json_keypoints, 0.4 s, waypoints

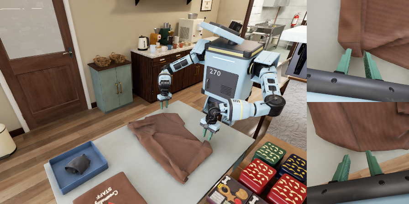R 437 -255 885, 0 1 -100, 98 -21 0, 37. L 490 194 896, 6 0 -100, -1 -100 0, 30. Base. Camera 1288 586 1649, -56 -65 -51, -76 65 0
{"right": {"points": [437.1, -256.0, 1004.8, 409.1, -249.2, 884.9, 464.5, -261.0, 884.6]}, "left": {"points": [482.8, 194.2, 1015.9, 489.5, 168.8, 896.2, 489.8, 218.6, 896.0]}, "base": [0.0, 0.0, 0.000]}

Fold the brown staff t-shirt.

{"right": {"points": [436.9, -256.3, 999.0, 409.0, -249.4, 879.1, 464.5, -261.2, 878.9]}, "left": {"points": [484.4, 192.9, 1007.9, 491.5, 167.5, 888.2, 491.8, 217.4, 888.0]}, "base": [0.1, -0.1, -0.001]}
